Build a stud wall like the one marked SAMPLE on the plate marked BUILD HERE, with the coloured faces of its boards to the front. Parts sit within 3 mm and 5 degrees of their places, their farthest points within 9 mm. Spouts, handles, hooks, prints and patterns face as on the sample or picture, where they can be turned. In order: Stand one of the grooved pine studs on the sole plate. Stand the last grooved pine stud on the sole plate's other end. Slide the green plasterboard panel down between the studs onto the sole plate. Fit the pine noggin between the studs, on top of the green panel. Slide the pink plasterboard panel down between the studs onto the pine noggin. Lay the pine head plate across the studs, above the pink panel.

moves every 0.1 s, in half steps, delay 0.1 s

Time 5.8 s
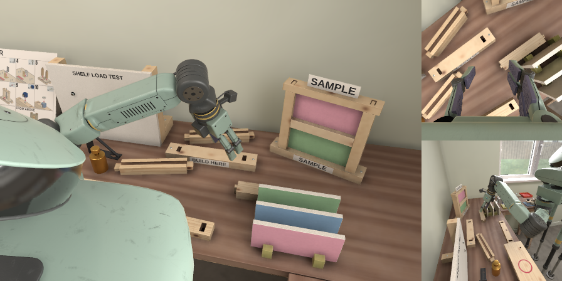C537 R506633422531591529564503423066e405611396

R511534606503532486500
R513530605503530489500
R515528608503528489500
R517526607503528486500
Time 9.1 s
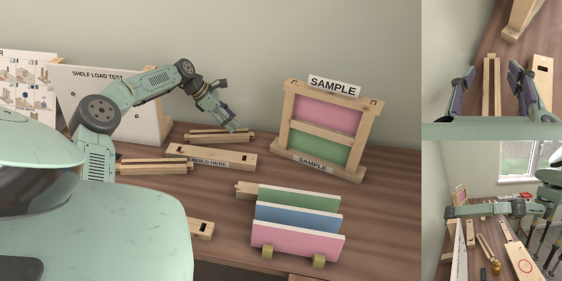C537 R515654482567574502503500400066e432599401

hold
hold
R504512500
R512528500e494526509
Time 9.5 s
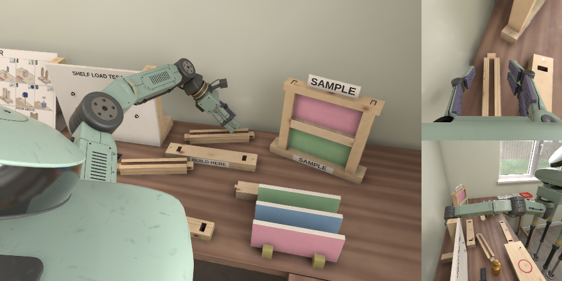C537 R515654482567574502503500400066e433597400

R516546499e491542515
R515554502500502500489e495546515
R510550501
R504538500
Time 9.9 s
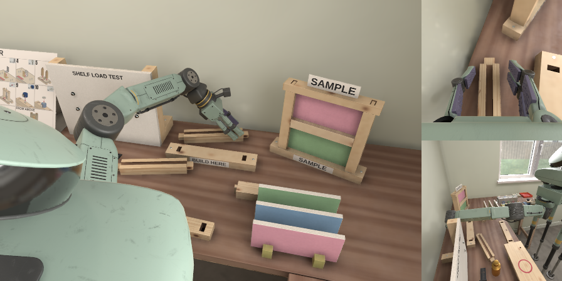C537 R518664482567574501502500400064e432604403

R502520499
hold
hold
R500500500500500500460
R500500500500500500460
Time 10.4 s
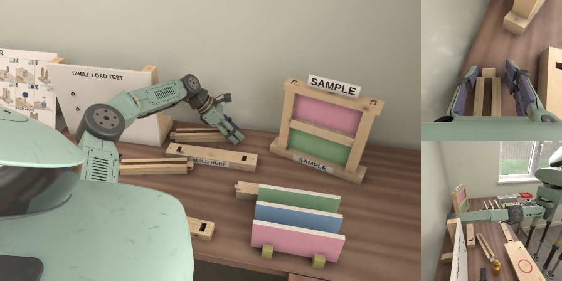C537 R518668482567574501502500400055e432607404

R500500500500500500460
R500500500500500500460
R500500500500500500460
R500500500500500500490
